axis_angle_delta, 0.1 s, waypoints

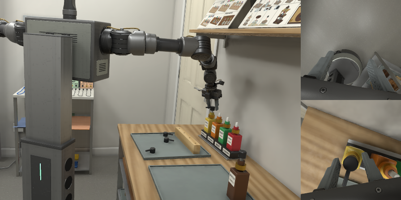R 541 -678 199, 30 -16 -94, -47 -88 0, 44. L 427 483 234, 0 0 -100, 70 -72 0, 68. Base. Camera -1164 -762 598, 94 26 -22, 29 -96 7

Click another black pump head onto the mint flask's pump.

right position: -0.3 0.7 2.2; rotation: 0.53 0.77 -0.36 0.1
left position: 0.0 0.0 -0.1; rotation: -0.80 -0.02 0.60 0.2
base: 0.0 0.0 0.0
